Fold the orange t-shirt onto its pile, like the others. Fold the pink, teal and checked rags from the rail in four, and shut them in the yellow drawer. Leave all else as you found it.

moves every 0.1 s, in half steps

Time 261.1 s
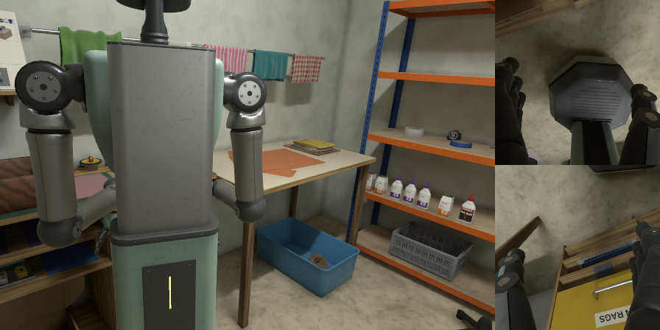C517 R463677547500600500407500465126t500425645i523574647m500574647r477574647e511605486 L389670529501600500594499535126t500576645i523426647m500426647r477426647e389606439

R501498498 L501498498
E491496
E467484
E433469
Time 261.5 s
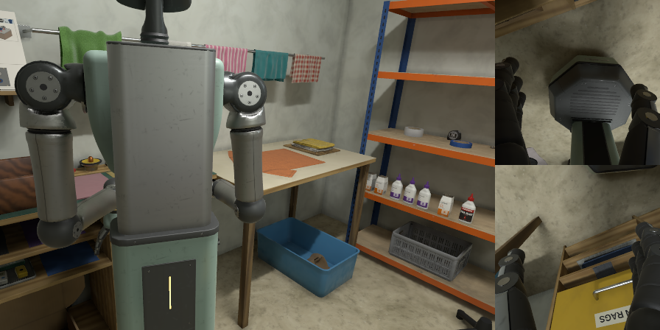C517 R463677547500600499407500464126t500425645i523574647m500574647r477574647e510605486 L390670529501600500594499535126t500576645i523426647m500426647r477426647e389606439

E400453
E377443
E368438
E376442
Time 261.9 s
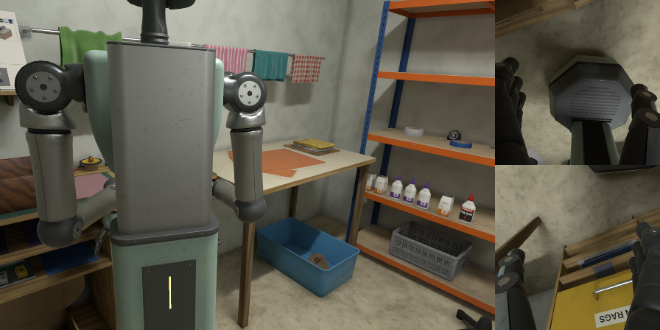C517 R463677547500600499407500464126t500425645i523574647m500574647r477574647e510605486 L390670529501600500594499535126t500576645i523426647m500426647r477426647e389606439

E398452
E433469
hold
hold
